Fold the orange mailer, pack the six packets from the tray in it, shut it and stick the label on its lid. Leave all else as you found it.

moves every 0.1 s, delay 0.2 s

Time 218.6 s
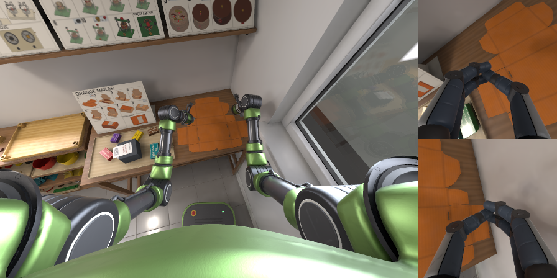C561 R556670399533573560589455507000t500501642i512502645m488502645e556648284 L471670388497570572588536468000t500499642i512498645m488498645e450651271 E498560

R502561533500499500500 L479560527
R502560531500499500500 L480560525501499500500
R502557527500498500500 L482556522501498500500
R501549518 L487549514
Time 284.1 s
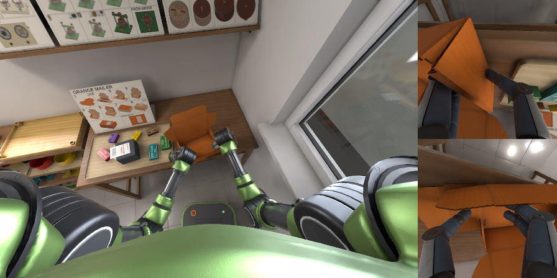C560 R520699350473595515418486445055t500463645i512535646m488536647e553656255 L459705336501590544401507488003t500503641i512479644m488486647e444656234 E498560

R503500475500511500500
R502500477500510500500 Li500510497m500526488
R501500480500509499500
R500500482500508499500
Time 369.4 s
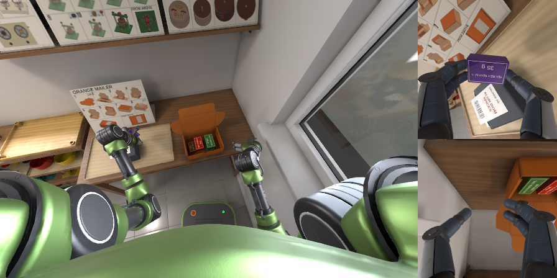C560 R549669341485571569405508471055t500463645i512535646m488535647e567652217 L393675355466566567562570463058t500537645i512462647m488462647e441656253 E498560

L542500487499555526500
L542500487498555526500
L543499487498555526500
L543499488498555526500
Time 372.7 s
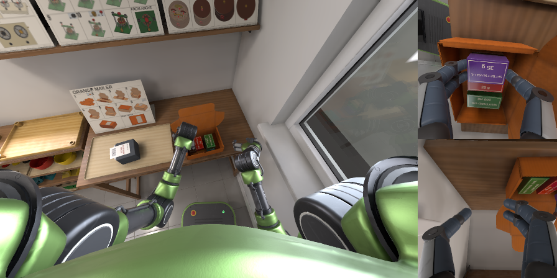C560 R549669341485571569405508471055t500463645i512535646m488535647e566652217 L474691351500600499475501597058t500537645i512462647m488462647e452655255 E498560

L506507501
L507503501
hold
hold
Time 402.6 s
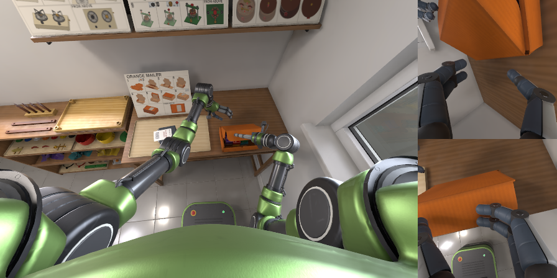C561 R567669349504578563600500493076t500396626i512492633m488487632e555656237 L530673386576564486442575531069t500544646i512457647m488457646e469627305 E498560

Rm500509501 L522533491501499500500
Rm500511505 L514524487
Rm500513509 L506513489
Rm500514510
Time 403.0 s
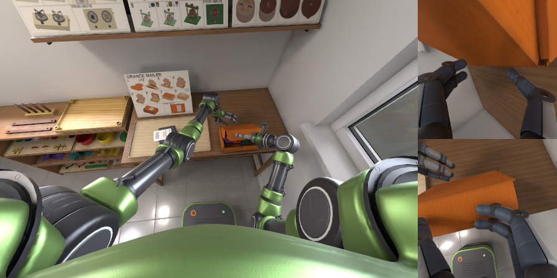C561 R567669350504578563600500493077t500396626i512492633m488487627e554656237 L539686385576563486443576532069t500544646i512457647m488457646e474622308 E498560

hold
Rm500505506 L500501497
Rm500496502
Rm500491499 Lt500500499
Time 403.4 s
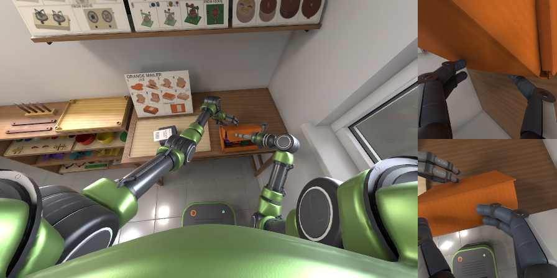C561 R567669350504578563600500493083t500396626i512492633m488500636e555656237 L541688383576563487443576532070t500544646i512457647m488457646e475624306 E498560

Rm500490497
R499501499 L499500498500501500500
R499505496500502500500m500495498 L500500498501502501500
R500510493500503500500m500496499 L500500497501502502500
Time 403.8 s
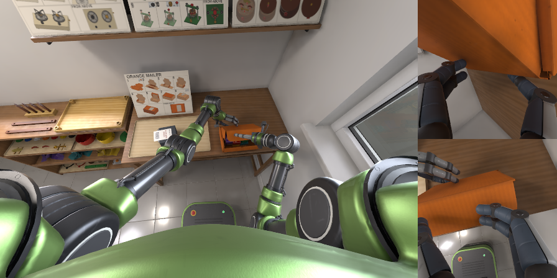C561 R567669350504578563600500493079t500396626i512492633m488491636e555656237 L541689383576563487443576532070t500544645i512457646m488457646e475624306 E498560

R500513492500504500500 L500500497501502502500
R500514493m500498500 L500500498501503502500
R500515495500502500500 L500500498502503502500t500500501
R500516496 L500499498502503502500
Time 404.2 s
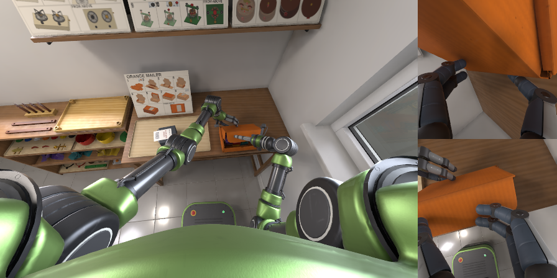C561 R568672348506578562599500490076t500396626i512492633m488486633e554656234 L541689383575565485442574534070t500544645i512457646m488457646e475624306 E498560

R500515498 L500499498501502502500
R499515499t500503503 L500499498501502502500
R499515501t500508508 L500500498502503503500
R499515502t500511510 L500500498502503503500
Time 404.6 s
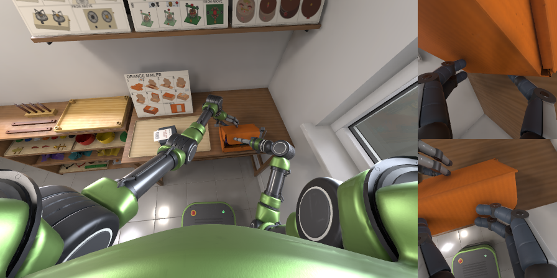C560 R568678347506578562599501489077t500395625i512492633m488486634e553655232 L541689383573567484442572538071t500545646i512457647m488457646e476623307 E498560

R499515503t500513511 L500500498502503503500
R500516502t500512510 L500500497503504504500
R500520501t500506505 L501501496504505506500
R501522498t500499499 L502502495506506508500t500498500
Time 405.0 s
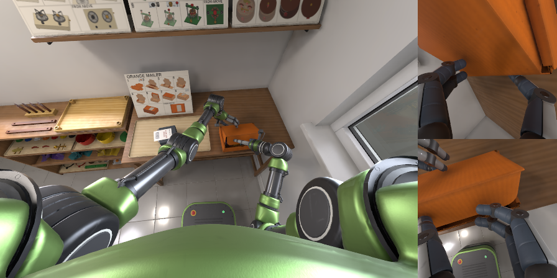C560 R567683347505578563600502490071t500401631i512492633m488486634e552655231 L541689383569570483441569542071t500545646i512457647m488457646e477622307 E498560

R501521497t500491492 L502502494506505509500
R501517497t500487487 L501502494506504508500t500497500
R500513496500502498500 L501502495505503507500
R499508496 L501503495504502506500t500499500
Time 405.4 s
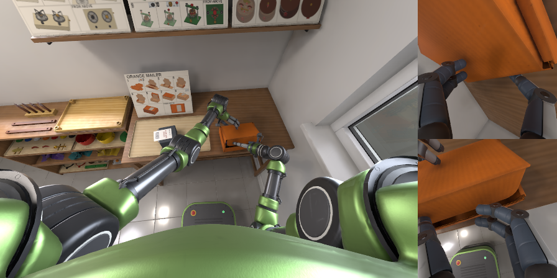C560 R567691347505578563600502490075t500397627i512492633m488486634e552655230 L541690382561578484438559551072t500546646i512457647m488457646e479623305 E498560

R499504497 L500502495503501504500t500496500i500503500m500503500
Rt500500501 Lt500493499i500506500m500506500
Rt500506506
Rt500511512
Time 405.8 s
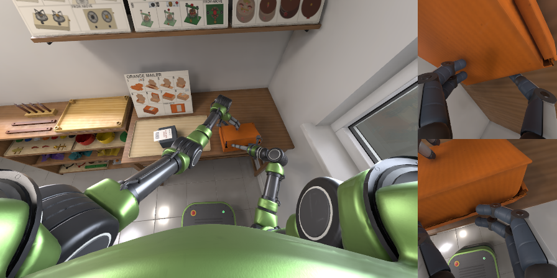C561 R568694345506578563599500490082t500390620i512492633m488486634e551655228 L542690381556582487436553555071t500546646i512457646m488458646e481624303 E498560

Rt500514513 Lt500496500i500504500m500501500
Rt500512512 Lt500497500m500498500
Rt500514512 Lt500498500i500502500
Rt500512510 Lt500498500
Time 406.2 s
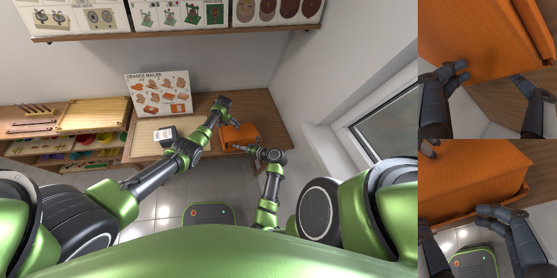C561 R567694345506578562600500490075t500397627i512492633m488486634e551655228 L542691381556582487436553555067t500544645i512458646m488463646e481625303 E498560

R502499499t500509507 L500501498500499501500t500499500m500498500
R505497495500500499500t500499500 L500502498502497503500i500501500
R507497491500498499500t500491492 L500503498504496506500t500499500
R507499489501498500500t500485486 L501504497506497507500m500499500
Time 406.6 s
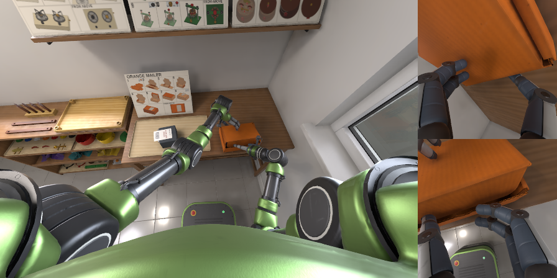C560 R568694345506578562600500491067t500405634i512492633m488486634e551655228 L542691381555582488435552555069t500545645i512458646m488460646e481625303 E498560

R505505490500498500500t500488488 L502505497506498508500i500502501
R504514493t500497497 L503506496507499509500i500502501m500499500
R502519496t500502503 L503506496507499509500
R501517498t500504505 L502506496507499509500
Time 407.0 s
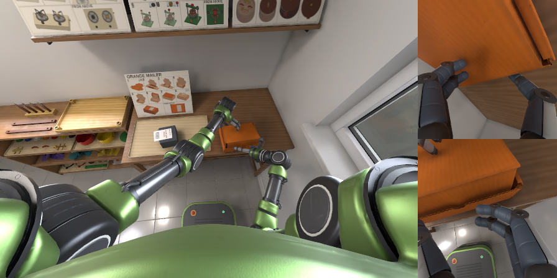C560 R570694341504578563600500494080t500391621i512492633m488486634e549654227 L542691381549587494430543556069t500545645i512457646m488460646e483626301 E498560

R499511500 L502505497506499508500
R498505506 L501503497
R497501511 L501502496t500500501
R498500512
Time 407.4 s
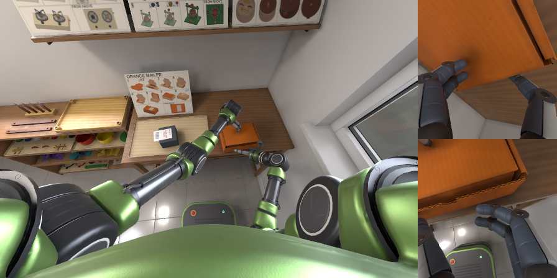C560 R570700341504578563600500494076t500395626i512492633m488486634e549654227 L543693381540592501426532559069t500545645i512457646m488459646e485627298 E498560

R498499509 L500502496501500501500
R499498506t500502502
Rt500504504 Lt500493499i500503500m500503500
Rt500506505 Lt500489499i500506500m500506500
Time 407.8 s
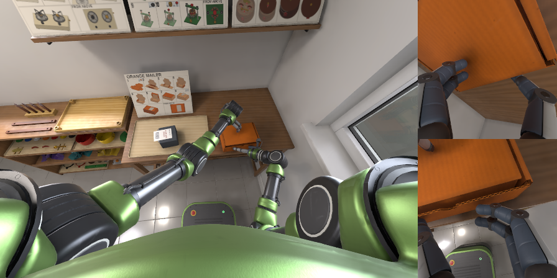C560 R570701345503578563600500495077t500394625i512492633m488486634e551655229 L543693380539592503425530559071t500547646i512458646m488459646e486627298 E498560

Rt500507506 Lt500488499
R500499502t500507507 Lt500491500i500505500m500503500
Rt500509508 Lt500494500i500504500m500499500
Rt500511510 Lt500496500i500503500m500497500
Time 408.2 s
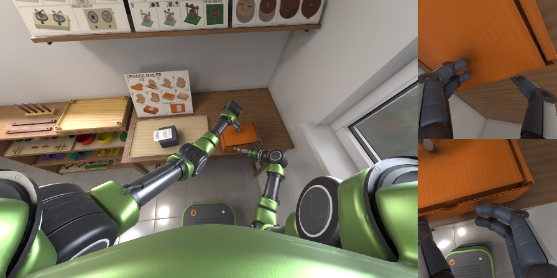C560 R569700345502578563600500496075t500396626i512492633m488486634e551655230 L543693380539592503425530559067t500545645i512458646m488464646e486627297 E498560

R502496497t500513511 L498498501t500497500
R504490489t500512510 L494489508500500501500t500497500i500502500m500497500
R515484487t500505504 L486474511t500498500i500501500
R532478492500499499500t500492494 L476456507i500498500m500495500
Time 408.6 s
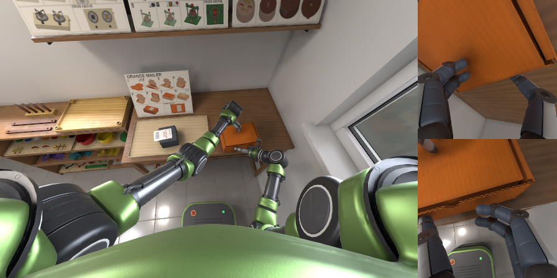C560 R570700344502578563600500496068t500404633i512492633m488486634e551655230 L543693381539592502425530559068t500545646i512459646m488462646e486627297 E498560

R548475500500495499500t500489490 L462453502498499499500t500501500m500496500
R558473507500492500500t500490491 L448459504495496497500
R562474510500491500500 L436472509491493495500
R564473512500491500500 L426483512488490493500
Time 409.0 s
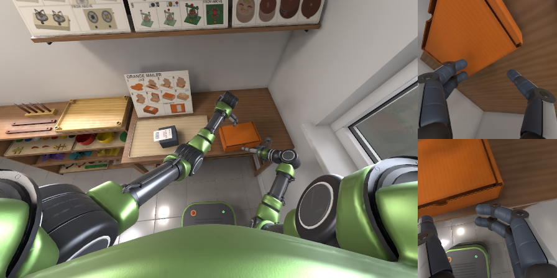C560 R582692342501578563600500499072t500400630i512492633m488486634e550656233 L533678383539592502425530559069t500544646i512458646m488458646e482629298 E498560

R561474511500493499500 L419492512487488492500
R556475509501495498500 L415496509486488491500
R542480506502497498500 L414498504487488489500
R523488502 L414499500488487488500
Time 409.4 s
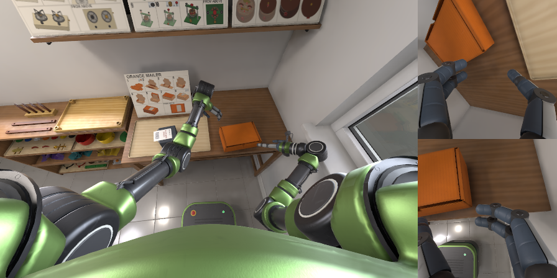C561 R604683346494577563600500509076t500396626i512492633m488486634e563656250 L507673387547588495421544543069t500544646i512458646m488457646e469631301 E498560

L415500495489487487500
L415500492489487486500
L415501488490488484500
L416501484492487483500
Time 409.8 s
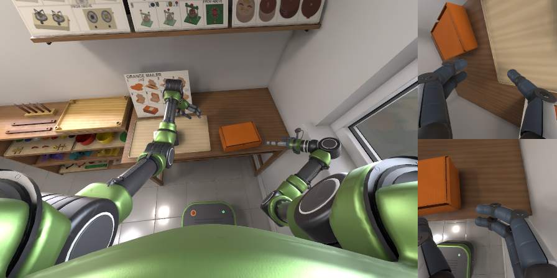C561 R613679347494576564599499511076t500396626i512492633m488486634e571655256 L476672387561579491424561523069t500544646i512458646m488457646e453632303 E498560

L417501479494487483500
L419501476495487483500
L420501472497487482500
L422501468499487481500
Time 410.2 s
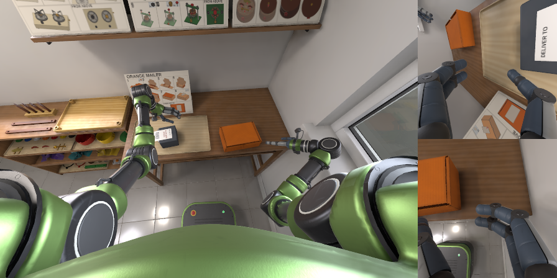C561 R613679347494576564599499511076t500396626i512492633m488486634e571655256 L447673382577563495437578505069t500544646i512458646m488457646e436634301 E498560

L423501464501487481500
L425501460502487482500
L433505461503488483500
L446511464504489485500
